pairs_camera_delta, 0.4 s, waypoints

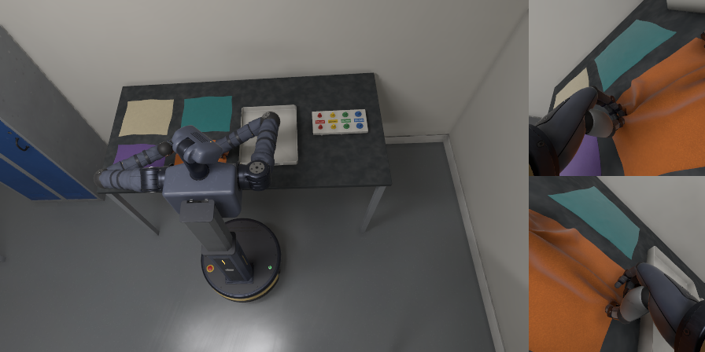R -236 -131 2021, 9 46 88, 2 -89 46, 23, tips 15 20 124, 15 73 125, 6 43 75, -10 40 66, -22 39 60. L -460 -137 2019, 9 46 88, -2 89 -46, 0, tips 18 -43 123, 24 -56 125, 9 -52 124, -10 -43 56, -22 -42 51. Base. Camera 1734, -9 -46 -88

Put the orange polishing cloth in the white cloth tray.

R: position x=+1 y=+6 z=+10 rotation rx=+0.0 ry=-0.1 rz=+0.0 grip=-1 thumb thumb_x=+0 thumb_y=+0 thumb_z=+0 index index_x=+0 index_y=+0 index_z=+0 middle middle_x=+0 middle_y=+0 middle_z=+0 ring ring_x=-1 ring_y=+0 ring_z=+0 little little_x=+0 little_y=-1 little_z=-1 | L: position x=+0 y=+0 z=+0 thumb thumb_x=+0 thumb_y=-20 thumb_z=-10 index index_x=-3 index_y=+12 index_z=-5 middle middle_x=-3 middle_y=+10 middle_z=-6 ring ring_x=+0 ring_y=+0 ring_z=+0 little little_x=+1 little_y=+0 little_z=+0 | base forward=+0 left=+0 turn_left=+0.0
